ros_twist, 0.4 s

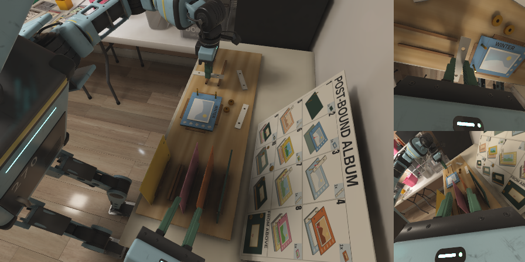R 529 -72 1014, 11 94 -31, 94 -20 -27, 34. L 478 449 905, -1 0 -100, -5 -100 0, 19. Camera 589 -180 1436, -15 56 -81, 98 21 -4

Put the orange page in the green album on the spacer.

right_twist: {linear: {x: 0.015, y: -0.030, z: -0.149}, angular: {x: 0.18, y: -0.58, z: 0.22}}
right_gripper: {position: 0.034}
left_twist: {linear: {x: 0.000, y: 0.000, z: 0.000}, angular: {x: 0.00, y: 0.00, z: 0.00}}
left_gripper: {position: 0.000}
